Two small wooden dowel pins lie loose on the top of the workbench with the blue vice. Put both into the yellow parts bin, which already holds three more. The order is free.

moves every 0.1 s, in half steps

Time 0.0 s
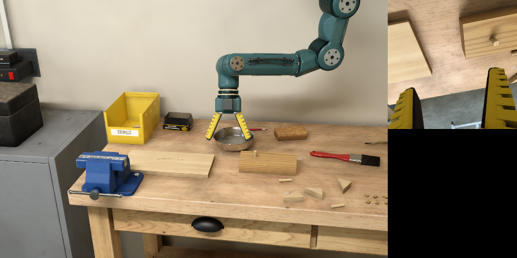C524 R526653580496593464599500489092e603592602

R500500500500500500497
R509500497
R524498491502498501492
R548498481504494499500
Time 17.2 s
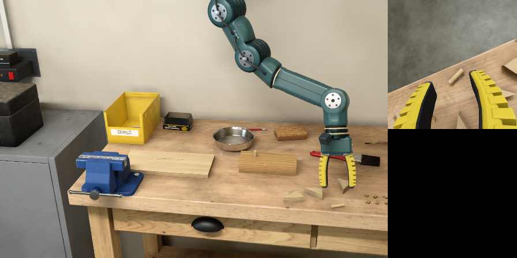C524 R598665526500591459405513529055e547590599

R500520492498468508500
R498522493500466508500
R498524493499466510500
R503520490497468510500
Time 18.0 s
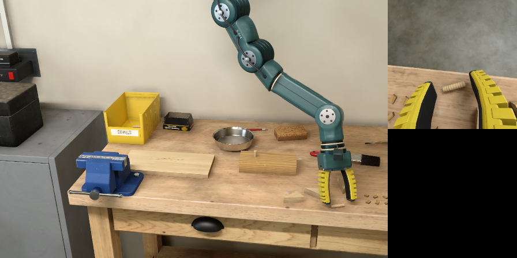C524 R598675523507591459401500483055e549590596

R500520494
R501514496
R501508498
hold
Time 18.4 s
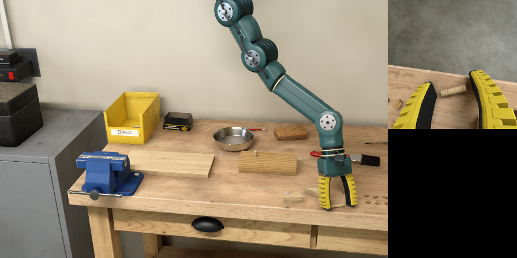C524 R598678522508591458402500481055e551589594

hold
R500502500500500500479
hold
hold
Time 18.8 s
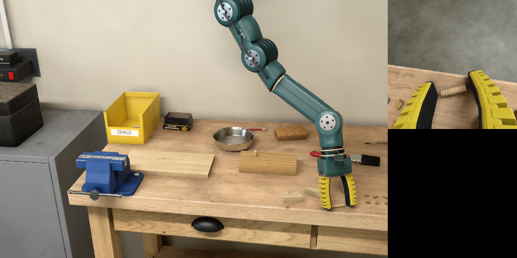C524 R598678522508591459402500481046e551589594

hold
R496502501
hold
hold
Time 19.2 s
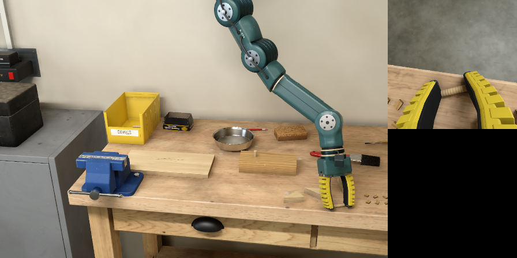C524 R598678522508591458402500481038e551589594

hold
R499484502
R498466501
R494446505
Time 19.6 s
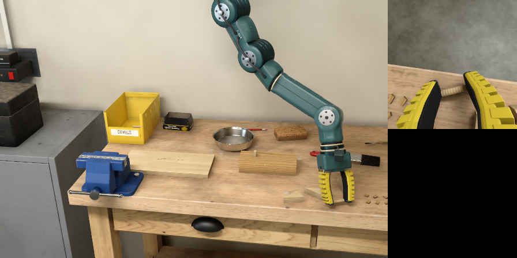C524 R598673522508591458402500481038e549590596

R489436509
R488440511
R491452508
R496472505
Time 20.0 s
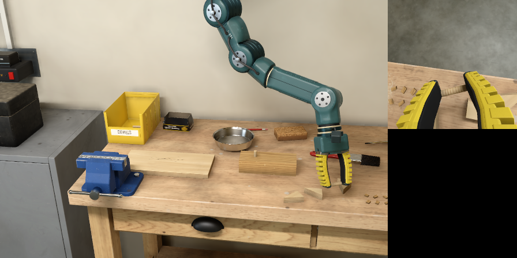C524 R595661524508591458402500481038e542591601

hold
hold
hold
hold
R486496506500506500500
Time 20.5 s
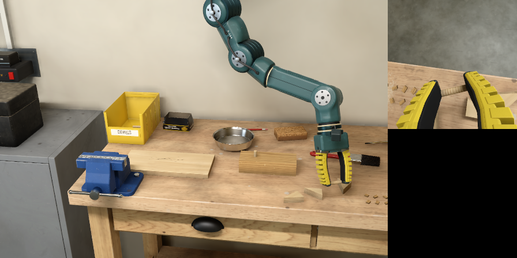C524 R595661524508591458402500481038e542591601

R471490514500514500500
R448484526500522500500
R431478535500530500500
R418476542502536501500
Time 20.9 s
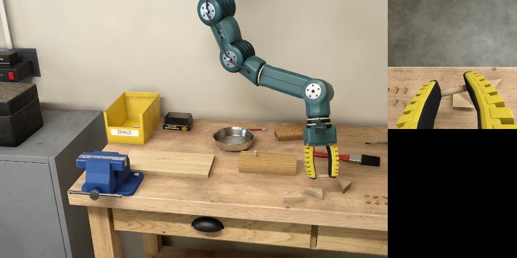C524 R585657530501591458400500497038e533592607

R417474539502538501500
R414476536500538500500
R411478538499538502500
R409480537501538502500
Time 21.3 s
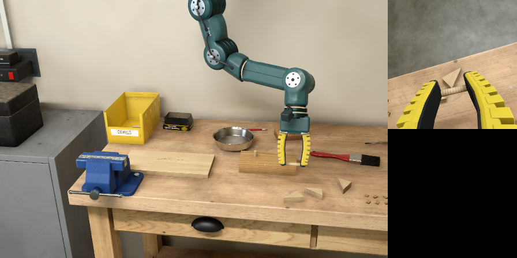C524 R566652538490591459403501525038e521592616

R410480533502538501500
R408482533500538500500
R409484531499540502500
R408484528501540502500
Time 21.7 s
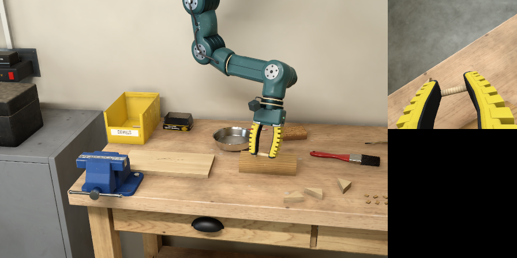C524 R546648546479591464414501552038e512589624

R408484526502538501500
R406486528500538500500
R404488525499538502500
R406488526501538502500
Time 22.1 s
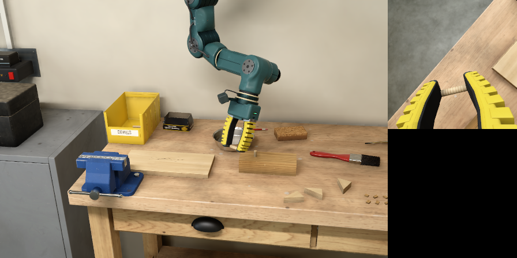C524 R526644551471591472433501574038e509586633

R406488526501538502500
R408490528499538502500
R408490533499538502500
R409488537499536502500
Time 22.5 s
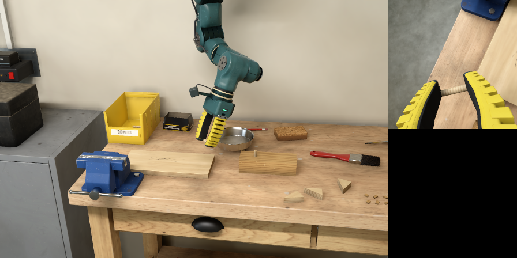C524 R505642558464592482456500590038e515585641

R411488540499536502500
R414490543501538502500
R415490547501538502500
R417490552499538502500
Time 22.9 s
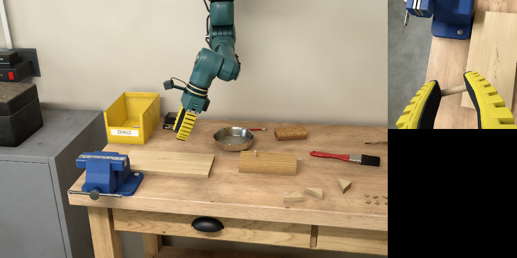C524 R486639567461592493483500599038e527584643

R422490558499538502500
R427492561501538502500
R431492569501538502500
R435492574501538502500
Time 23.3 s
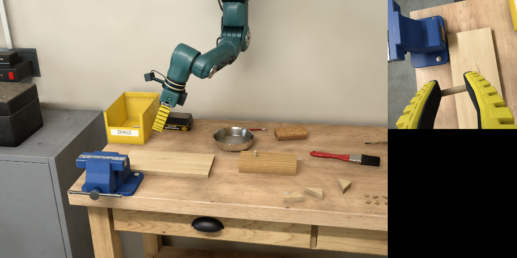C524 R470637581461592504512501599038e537585638

R443494579502538501500
R450496583502538501500
R457496587501538502500
R462496591501538502500
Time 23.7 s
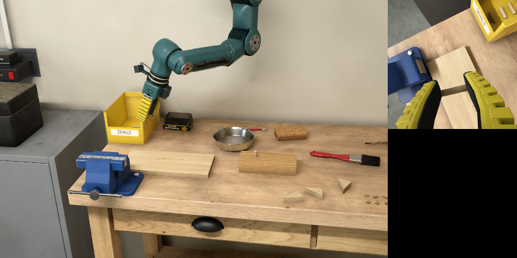C524 R459636599464592515539501592038e543586630

R464496591502538501500
R466498592502538501500
R468500593502538501500
R469502593502538501500
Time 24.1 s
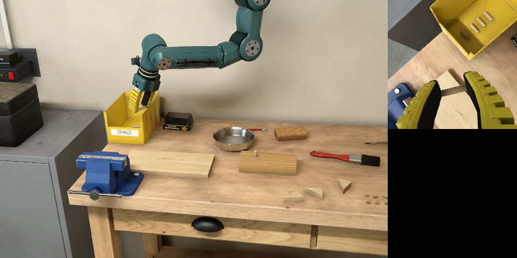C524 R452636619470592524564501577038e542588620

R469502593504536501500
R471502594504538501500
R471504594502538501500
R473506594502538501500
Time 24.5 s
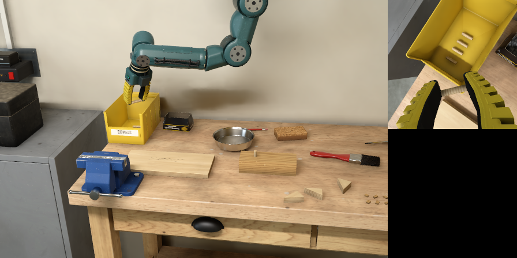C524 R446637640478592532583501556038e532590613

R477506595502538501500
R478506592502536501500
R481508584501532498500
R486506560501524498500
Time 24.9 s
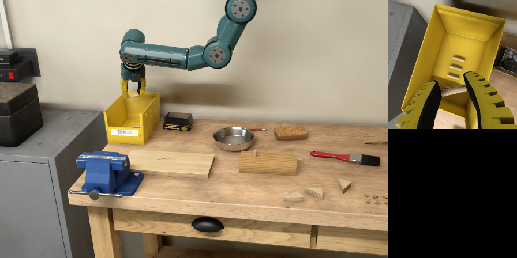C524 R441638659488592536595500532038e518590614

R490502539502516501500
R497502518
hold
R498500499
